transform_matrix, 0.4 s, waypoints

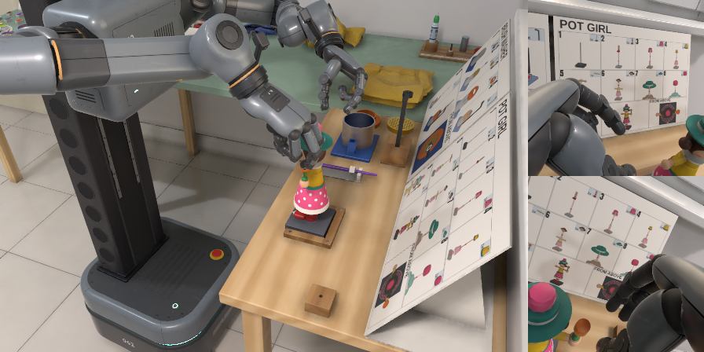R 566 -174 228, 5 17 -98, 98 -18 2, 29, tips 17 24 123, 26 70 125, 6 70 125, -13 40 66. L 557 48 206, 3 -74 -67, -100 -4 0, 19, tips 17 -21 123, 26 -71 125, 6 -43 75, -13 -40 67. Base. Camera 836 -779 680, -39 70 -60, 88 47 -3
right matrix: 0.169 0.984 0.050 0.566 0.969 -0.175 0.172 -0.174 0.178 0.019 -0.984 0.228; gripper: 0.029; thumb: 0.017 0.024 0.123; index: 0.026 0.070 0.125; middle: 0.006 0.070 0.125; ring: -0.013 0.040 0.066
left matrix: 0.026 -0.999 0.029 0.557 -0.670 -0.039 -0.741 0.048 0.741 -0.001 -0.671 0.206; gripper: 0.019; thumb: 0.017 -0.021 0.123; index: 0.026 -0.071 0.125; middle: 0.006 -0.043 0.075; ring: -0.013 -0.040 0.067
base: 0.000 0.000 0.000

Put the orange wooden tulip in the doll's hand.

right matrix: 0.170 0.984 0.048 0.566 0.970 -0.175 0.171 -0.217 0.176 0.017 -0.984 0.262; gripper: 0.059; thumb: 0.017 0.009 0.123; index: 0.027 0.085 0.125; middle: 0.006 0.085 0.125
left matrix: 0.026 -0.999 0.030 0.557 -0.671 -0.039 -0.740 0.048 0.741 -0.001 -0.671 0.206; gripper: 0.020; index: 0.026 -0.071 0.124; middle: 0.006 -0.044 0.074
